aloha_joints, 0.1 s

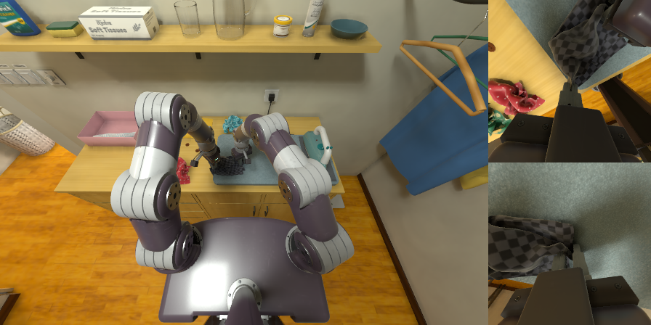R joints -25 52 21 69 0 36 -6, 497 14 926, 1 0 -100, 50 -86 0, 16. L joints -6 26 30 97 1 27 -40, 433 152 991, 0 -1 -100, -71 -70 1, 2. Torso joints 814. Base. Head 0 57. Camera 11 2 1676, 54 0 -84, 0 -100 0
[-0.097, 0.450, 0.528, 1.693, 0.012, 0.471, -0.703, 0.02, -0.433, 0.914, 0.370, 1.212, 0.001, 0.637, -0.097, 0.17, 0.814, 0.000, 0.000, 0.000, 0.001, 1.000]

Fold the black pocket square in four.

[-0.097, 0.450, 0.527, 1.692, 0.012, 0.473, -0.702, 0.05, -0.431, 0.924, 0.368, 1.204, -0.014, 0.644, -0.087, 0.13, 0.813, 0.000, 0.000, 0.000, 0.001, 1.000]
